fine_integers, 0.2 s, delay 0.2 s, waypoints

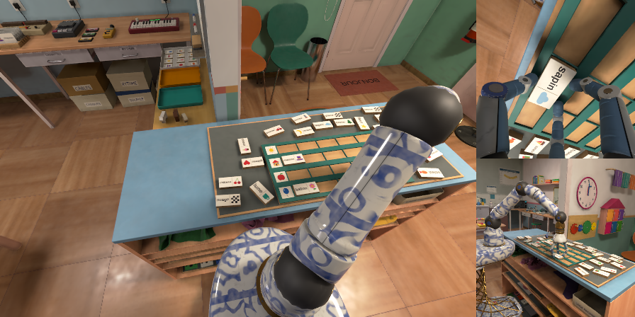R 338 -430 38, 0 0 -100, 100 -1 0, 50, tips 0 -39 147, 23 19 145, -23 19 145. Base. Camera 14 137 664, 61 -11 -79, -18 -98 0
33778,-42963,3769,-22280,-22145,-50,5037,0,-3928,14696,2306,1914,14486,-2348,1917,14472,0,0,0

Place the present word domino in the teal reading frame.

33899,-42892,5249,-22185,-22231,-63,6567,0,-4118,14626,3406,2114,14586,-3501,2070,14646,-17,-21,0
